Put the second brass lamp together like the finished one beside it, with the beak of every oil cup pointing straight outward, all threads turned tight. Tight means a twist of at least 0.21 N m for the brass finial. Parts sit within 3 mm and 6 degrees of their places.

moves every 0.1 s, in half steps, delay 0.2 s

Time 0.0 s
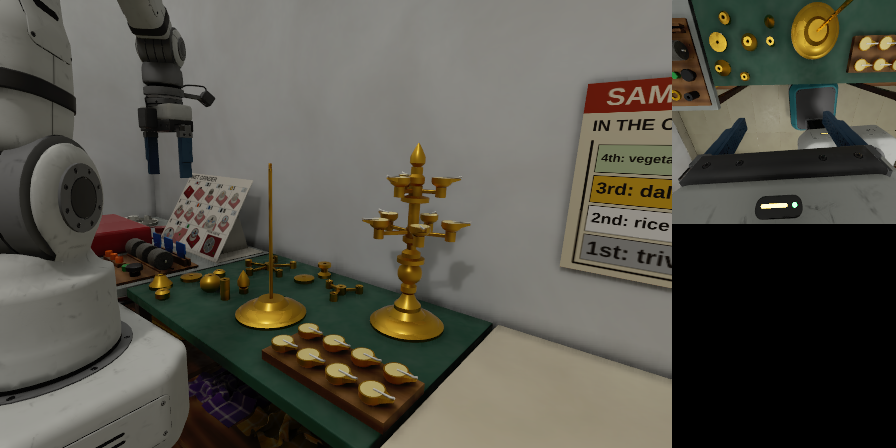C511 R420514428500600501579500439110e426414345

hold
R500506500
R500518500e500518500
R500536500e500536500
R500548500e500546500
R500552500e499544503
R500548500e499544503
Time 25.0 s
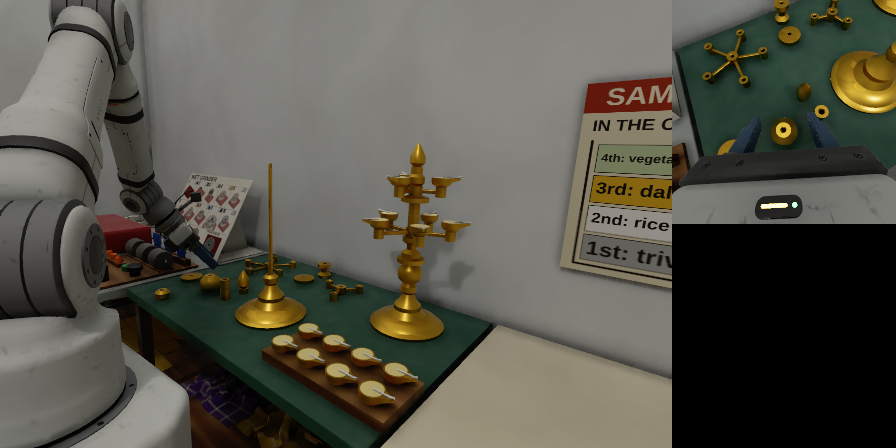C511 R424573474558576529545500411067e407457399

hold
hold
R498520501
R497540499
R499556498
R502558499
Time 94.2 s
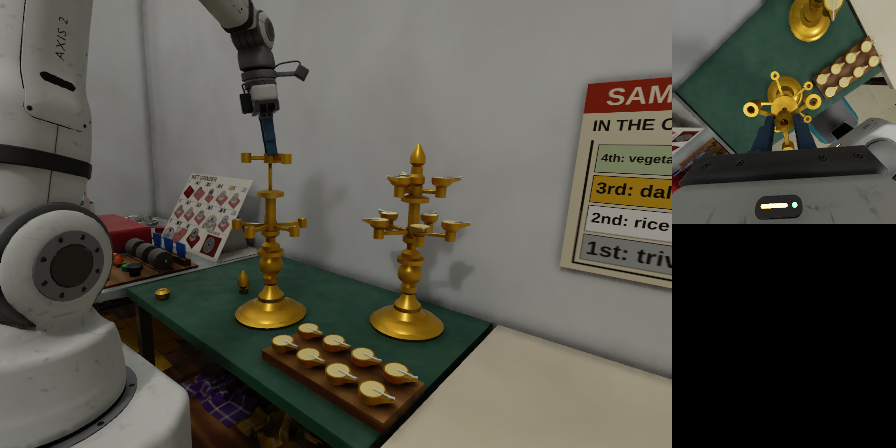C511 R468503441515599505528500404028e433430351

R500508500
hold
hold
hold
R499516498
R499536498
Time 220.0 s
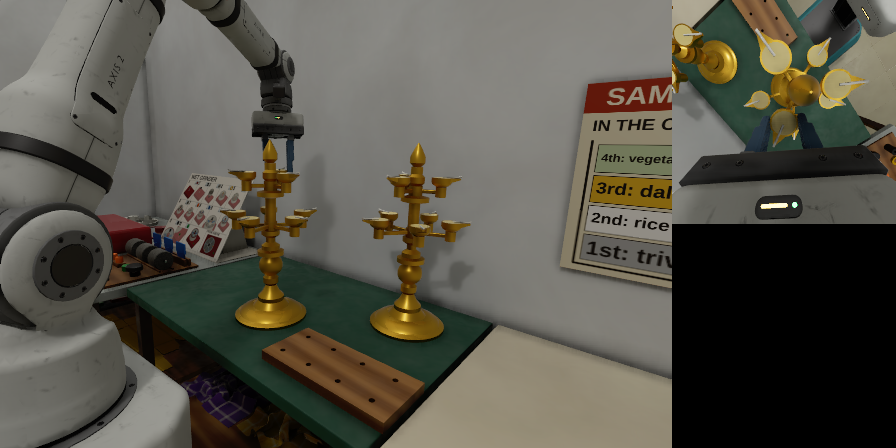C511 R470514452506598481404500471038e440439376

R500500500500500500500
hold
R500500500
hold
hold
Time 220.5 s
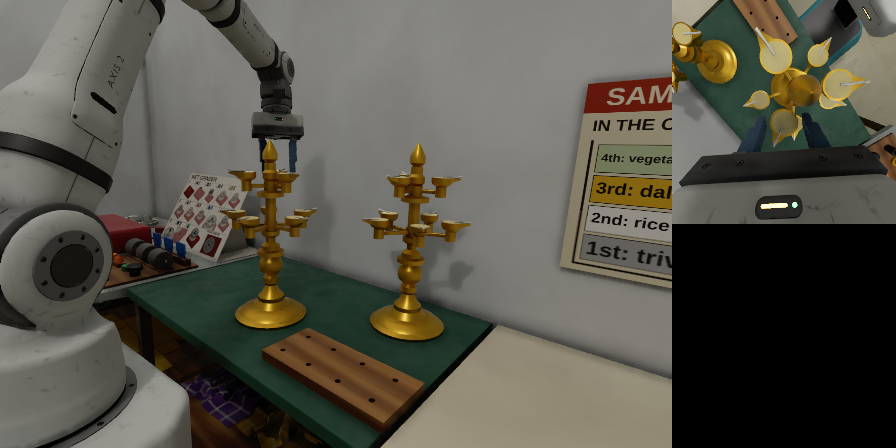C511 R470514452506598481405500470051e440439376

hold
R497484502
R494466506
R484446508
R472434508
R458424508
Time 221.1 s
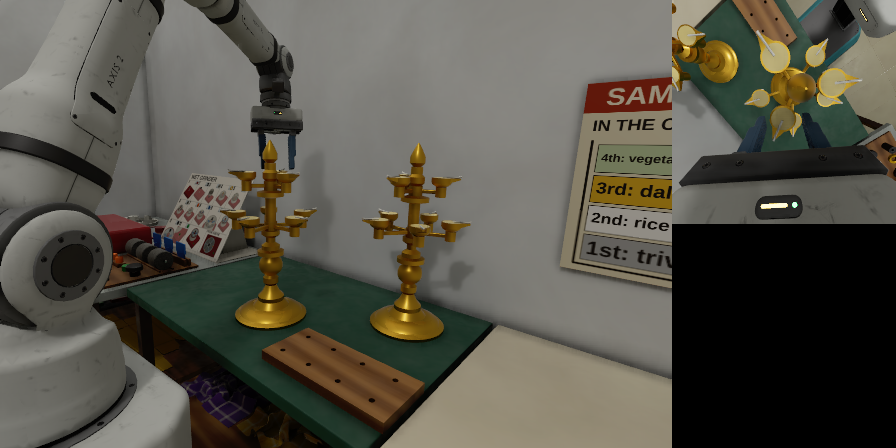C511 R470509453506598481405500470051e440439376

R448420507
R440420507
R440422507
R445432506
R454442505
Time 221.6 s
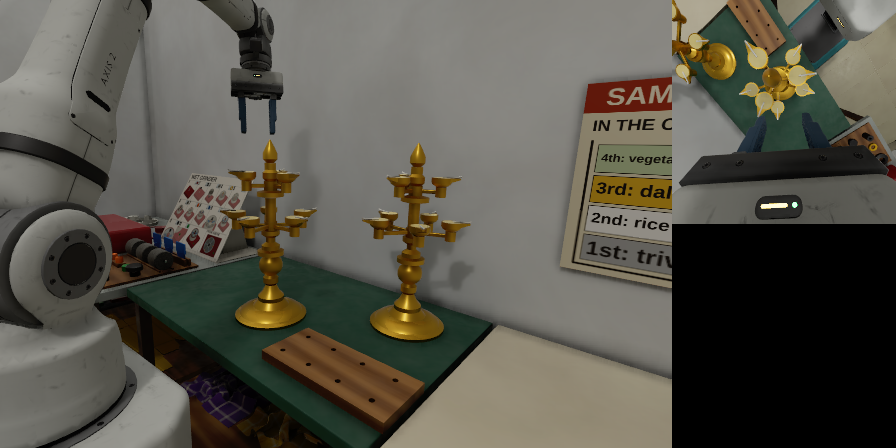C511 R457489455506598482405500470051e436438375

R466456502
R478470502
R488486500
hold
hold
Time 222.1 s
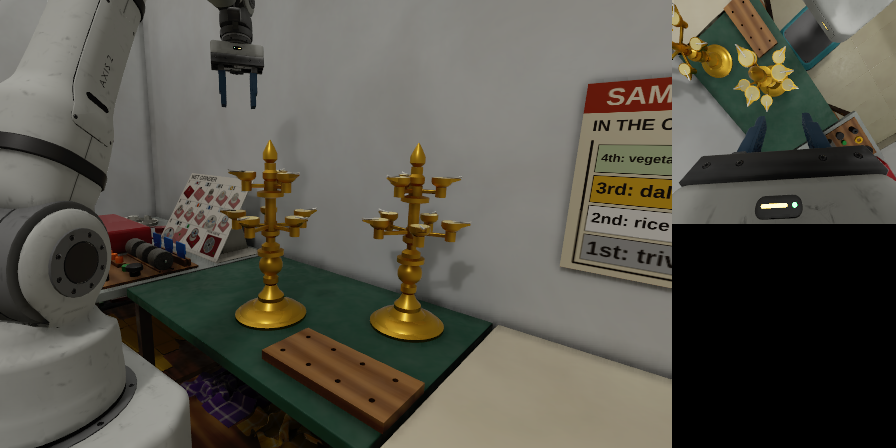C511 R448477456506598482405500470051e432438377

hold
hold
hold
hold
hold
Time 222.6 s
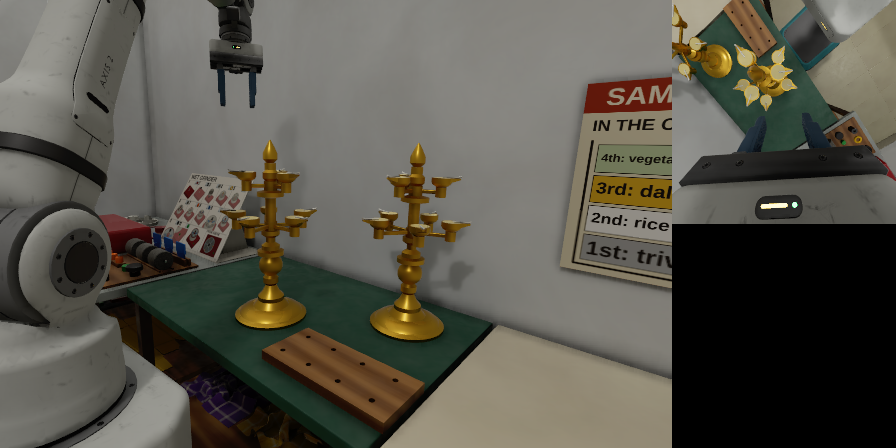C511 R447477456506598481405500470051e432439377

hold
hold
hold
hold
hold
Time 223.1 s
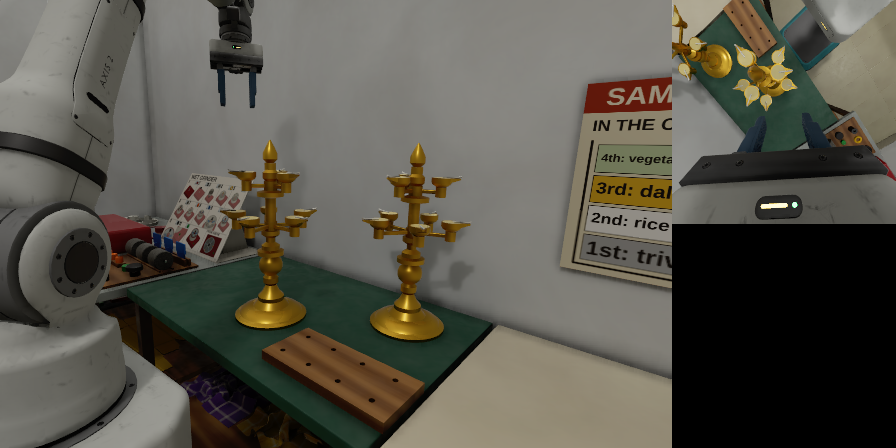C511 R447477456506598481405500470051e432439377

done
